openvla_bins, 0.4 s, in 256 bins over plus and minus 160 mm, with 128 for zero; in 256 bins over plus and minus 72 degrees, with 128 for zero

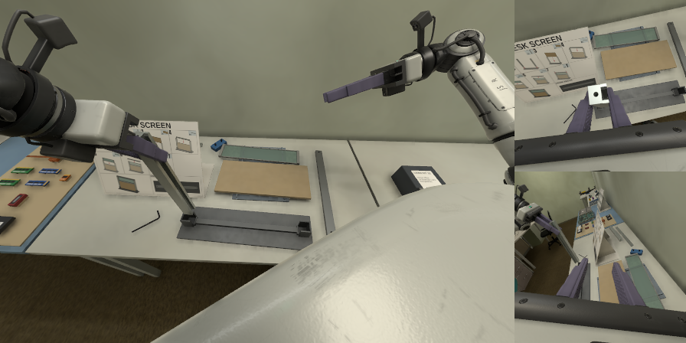R 192 -198 453, -92 24 32, 21 -39 90, 50. L -218 -34 359, 10 18 98, 99 8 -12, 28. Base. Head -28 50. Camera 584, 0 -64 -77

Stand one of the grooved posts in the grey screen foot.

128 128 128 128 128 128 100 119 140 141 128 122 127 0 128 128 128 128 128
